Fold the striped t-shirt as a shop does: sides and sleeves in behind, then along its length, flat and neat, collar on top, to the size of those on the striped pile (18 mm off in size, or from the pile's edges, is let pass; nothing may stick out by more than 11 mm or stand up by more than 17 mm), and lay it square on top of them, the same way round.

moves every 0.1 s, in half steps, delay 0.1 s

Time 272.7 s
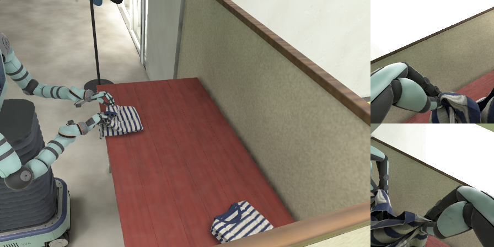C539 R429728521559552562555418516000t512530605i516542605m504542606e369720419 L429726551578558479438576481000t512468605i519458605m504463604e312730580

R497502500501500499500
R497504500 L496504498500500497500
R496506498500500497500 L496508498502500496500
R493508498 L494512497502500496500
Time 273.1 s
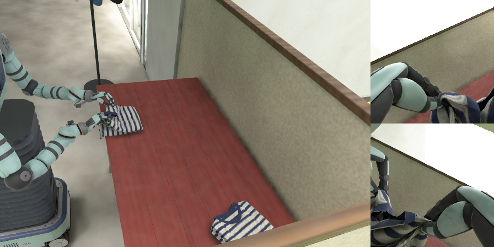C539 R428728521559551562555418516000t512530605i516542605m504542606e369721419 L429726551579558479439577482000t512468605i519458605m504463604e311731579

R493512498502500496500 L494514497502500493500
R493512498502502493500 L494514497503500492500
R493512498502502493500 L493516496503500492500
R493514498500500494500 L492516497503500492500
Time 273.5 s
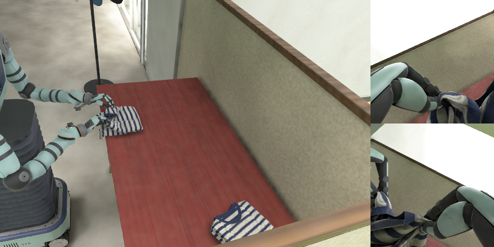C539 R427730521561549562552416515000t512530605i516542605m504542606e367722420 L429729550582554480443580483000t512468605i519458605m504463604e309732573

R493514498500500494500 L492516497502498493500
R493512498502500493500 L490516498502498493500
R493512498503500494500 L490516501503500492500
R493512498503500494500 L489516505503500492500
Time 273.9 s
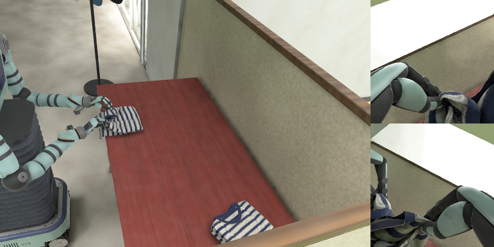C539 R426732520564545562548413514000t512530605i516542605m504542606e365723420 L427732550585550481447584484000t512468605i519458605m504463604e306734563

R493512498502500493500 L485516511503500492500
R494512497500500494500 L484516515503500492500
R496510498502500496500 L482514516502500490500
R494512500503500494500 L482514519500500492500
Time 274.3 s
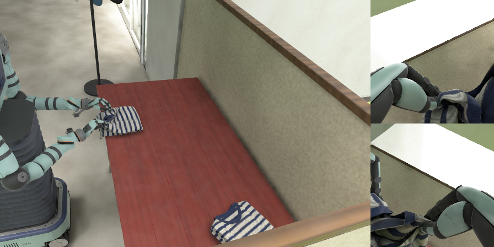C539 R425735520565542563544411513000t512530605i516542605m504542606e364724421 L424735552588545482453587487000t512468605i519458605m504463604e303735556

R494512500502500493500 L484514518502500493500
R496510498500500494500 L484512518503500492500e491500503
R496510498500500494500 L484510518503500492500e490502507
R494510500502500493500 L484510518502500493500e491502505
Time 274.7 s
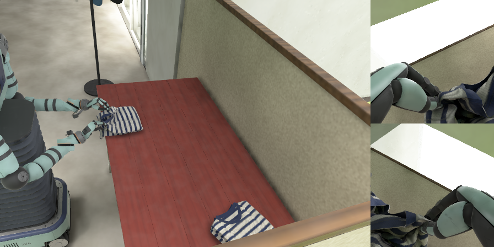C539 R425737520567538564540409512000t512530605i516542605m504542606e364724421 L421738556590539483459590488000t512468605i519458605m504463604e301735554

R496512498503500494500 L484510518502500493500e491500505
R496512498503500494500 L484508518503500492500e493500507
R493512498500500494500 L484508515502500493500e493500510
R494510500502500496500 L485508514500500494500e494500508
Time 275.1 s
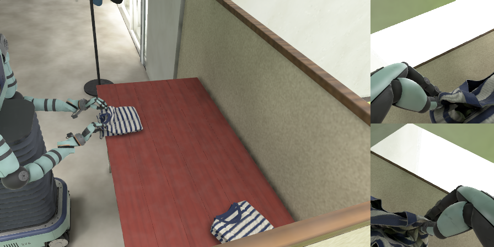C539 R424739520569534564536407510000t512530605i516542605m504542606e364725422 L418739560593534483464593490000t512468605i519458605m504463604e299735556

R496510498502500496500 L488508511502500496500
R496508498 L491506508
L494504505500500497500
R499504499 L494504503
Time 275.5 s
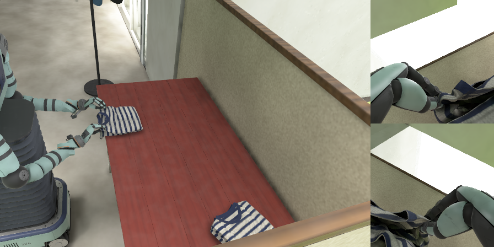C539 R423741519570531565533406510000t512530605i516542605m504542606e363725423 L415741563593532483467594490000t512468605i519458605m504463604e298735557

hold
R499502501501500499500
hold
hold
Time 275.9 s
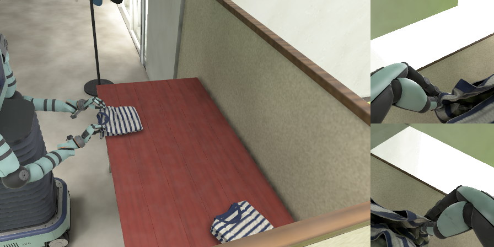C539 R423741519570531565533406509000t512530605i516542605m504542606e363725423 L415741563594530483468594490000t512468605i519458605m504463604e298735557

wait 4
R500502500 L500502500
R503504500 L500504500
R504506502 L500506500501500501500
R504506502
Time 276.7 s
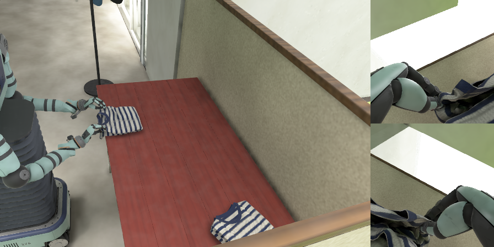C539 R424741520570531565533406509000t512530605i516542605m504542606e364725424 L415741563594531483468594490000t512468605i519458605m504463604e298735557

R503506503 L499504501
R501506501 L499506501
R500504500497500500500
L499502499
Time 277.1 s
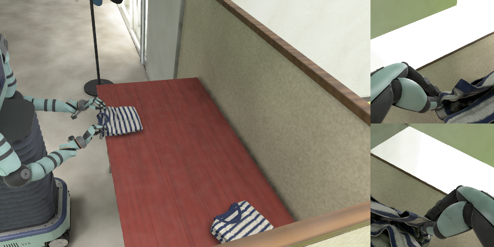C539 R424742520570531565533406509000t512530605i516542605m504542606e364725425 L415742564594531484467594491000t512468605i519458605m504463604e298735557

R500500500500500500500
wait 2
Ri500492497
R497502500503500500500t501509497i501497499m500500498 L497502500500498500500t502491497i499503499m499497500
Rt501498499i501508501m500510500 L497500500t501503499i499492501m500489502
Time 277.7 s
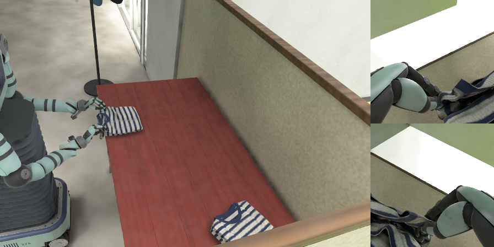C539 R425742520570531564533406510000t512530605i516542605m504542606e364725425 L415742563594531484467594491000t512468605i519458605m504463604e298735557

R500500500t500491499i501518501m500517500 Lt501511499i499485500m499481501
R500498500t500489500i500517500m500515500 L497498500t501513499i499487499m500486500
R499498499t500491500i500510499 Li500487499m500489500
R497498500t500496500i500503499m500503499 L499498499t500505500i500493499m500494500
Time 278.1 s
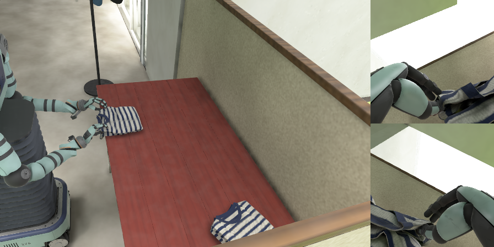C539 R425742520570530565533406509020t513524604i518556606m503556606e364725425 L415742563594531484467594490016t513476604i518448606m504447605e298735556

R499498501 L500498500t500501500i500497500
L500498500
R499498499 L499498501
R499498493 L494500505
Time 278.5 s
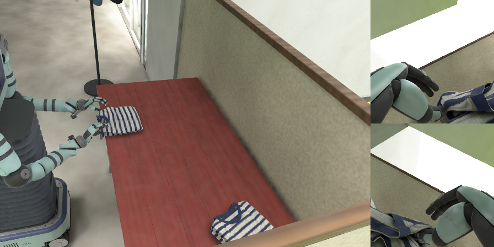C539 R425741520570530565533406509026t513520604i518559605m503559605e364725425 L415741563594531484467594490026t513480604i518441605m504441605e298735557

R499500487 L493502510
R501502480 L490500515
R504500475 L485498522
R502496470 L482498525
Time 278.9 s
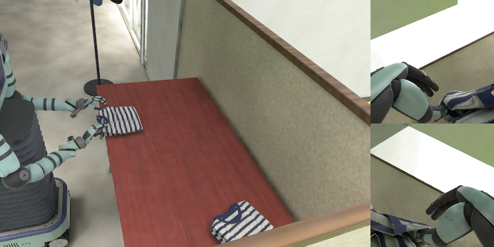C539 R425741518570531565533406509027t513520604i518559605m503559605e364724422 L414741566594531484467594491026t513480604i518441605m504441605e296735558

R498494466 L479496528499500499500
R497494467 L478492526
R498492472 L479492522
R498492480 L485494514
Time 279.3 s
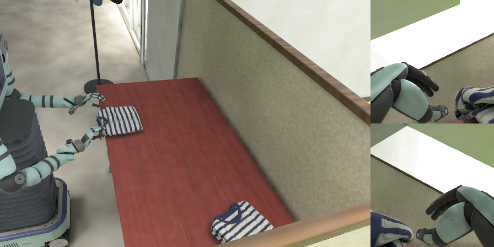C539 R425740511570531565533406509027t513520604i518559605m503559605e363722416 L409740571594531484467594490026t513480604i518441605m504441605e292735562

R496496490 L491496508
R496500496
L497500500
hold
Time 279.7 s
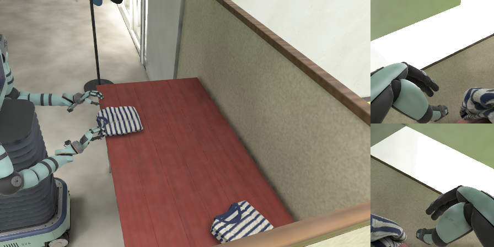C539 R425738508570531565533406509027t513520604i518559605m503559605e363721413 L407738574594531484467594490026t513480604i518441605m504441605e290735564

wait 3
L500502500
R500502500
hold
hold
L499502501
hold
hold
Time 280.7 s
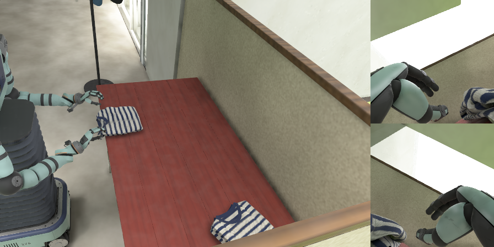C539 R425739508570530565533406509027t513520604i518559605m503559605e363721413 L407738574594531484467594490026t513480604i518441605m504441605e290735564

R500500500 L499500499
hold
Re507508493 Le497512503
R497500500e507514490 Le496520507
Re506520489 L500500500e494524508
Re505522487 Le495526510
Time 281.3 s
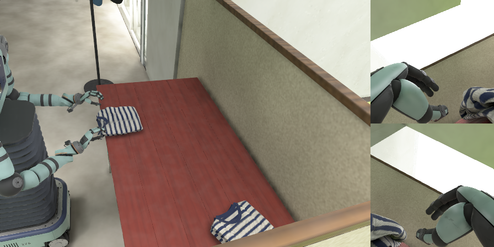C539 R425739508570531565533406509027t513520604i518559605m503559605e364723412 L407739574594531484467594490026t513480604i518441605m504441605e290737564

R499498499e505528487 Le494530511
Re507530488 Le494534514
Re507534488 L499498501e494536517
Re509536489 Le495538521
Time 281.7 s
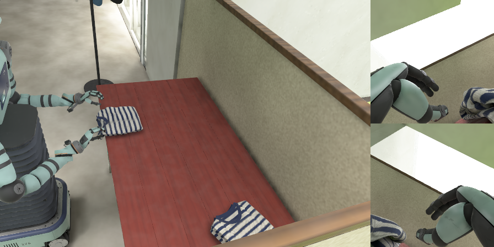C539 R425738508570531565533406509027t513520604i518559605m503559605e365729409 L408738574594531484467594490026t513480604i518441605m504441605e288743567

Re510538490 L499498499e496538523
Re510538490 Le498538524
Re512538492 Le499538525
Re513540493 Le502538528
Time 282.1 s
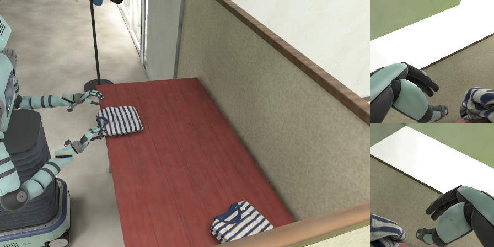C539 R425738508570531565533406509027t513520604i518559605m503559605e367737407 L408738574594531484467594490026t513480604i518441605m504441605e287752572

Re513542493 Le502538531
Re514542495 Le505538534
Re519542496 Le506538536
Re521542496 Le507538537
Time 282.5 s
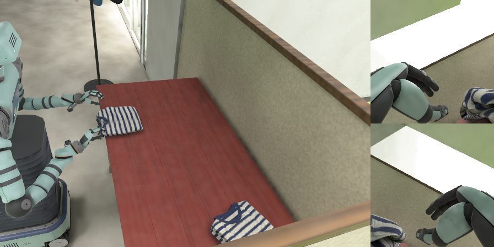C539 R425738508570531565533406509027t513520604i518559605m503559605e370746405 L408738574594531484467594490026t513480604i518441605m504441605e288760580

Re520538498 L497502500e507532534
R497502500e516532499 Le508526529
Re514524500 L499500499e508520520
Re511520500 Le508516514
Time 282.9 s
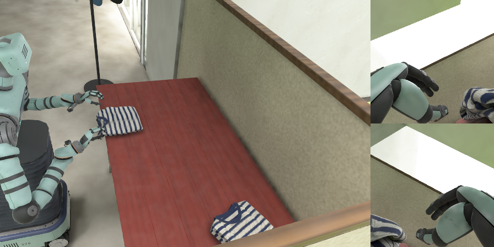C539 R425738508570531565533406509027t513520604i518559605m503559605e374755405 L407738574594531484467594490026t513480604i518441605m504441605e289767588

R500504500500500500500 L500504500
Re504510502 Le503508506
hold
hold
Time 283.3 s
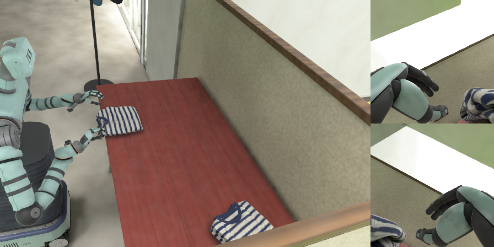C539 R425738508570531565533406509027t513520604i518559605m503559605e376758405 L408738574594531484467594490026t513480604i518441605m504441605e291769591

hold
hold
hold
Le500506489
